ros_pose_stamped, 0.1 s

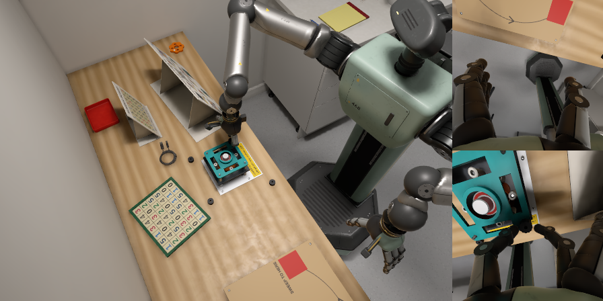R 472 -317 125, -2 -4 -100, -33 -94 5, 26, tips 0 -25 145, 23 103 128, 0 19 147, -23 103 128. L 439 282 277, 0 0 -100, 0 -100 0, 126, tips 0 76 145, 23 -74 147, 0 -74 147, -23 -74 147. Base. Camera 888 263 1222, -29 -43 -86, -80 61 -4
right_pose: {position: {x: 0.4719, y: -0.3174, z: 0.1248}, orientation: {x: 0.986, y: -0.167, z: -0.006, w: 0.022}}
right_gripper: {position: 0.0257}
right_thumb: {thumb_x: 0.0000, thumb_y: -0.0247, thumb_z: 0.1453}
right_index: {index_x: 0.0230, index_y: 0.1031, index_z: 0.1285}
right_middle: {middle_x: 0.0000, middle_y: 0.0187, middle_z: 0.1471}
right_ring: {ring_x: -0.0230, ring_y: 0.1031, ring_z: 0.1285}
left_pose: {position: {x: 0.4394, y: 0.2818, z: 0.2775}, orientation: {x: 1.000, y: 0.000, z: 0.000, w: 0.002}}
left_gripper: {position: 0.1261}
left_thumb: {thumb_x: 0.0000, thumb_y: 0.0757, thumb_z: 0.1449}
left_index: {index_x: 0.0230, index_y: -0.0741, index_z: 0.1465}
left_middle: {middle_x: 0.0000, middle_y: -0.0741, middle_z: 0.1465}
left_ring: {ring_x: -0.0230, ring_y: -0.0741, ring_z: 0.1465}
base: {forward: 0.0000, left: 0.0000, turn_left: 0.000}

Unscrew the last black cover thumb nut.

right_pose: {position: {x: 0.4708, y: -0.3166, z: 0.1248}, orientation: {x: 0.912, y: -0.409, z: -0.014, w: 0.025}}
right_gripper: {position: 0.0396}
right_thumb: {thumb_x: 0.0000, thumb_y: -0.0308, thumb_z: 0.1453}
right_index: {index_x: 0.0230, index_y: 0.1034, index_z: 0.1283}
right_middle: {middle_x: 0.0000, middle_y: 0.0261, middle_z: 0.1470}
right_ring: {ring_x: -0.0230, ring_y: 0.1034, ring_z: 0.1283}
left_pose: {position: {x: 0.4394, y: 0.2812, z: 0.2778}, orientation: {x: 1.000, y: 0.000, z: 0.000, w: 0.001}}
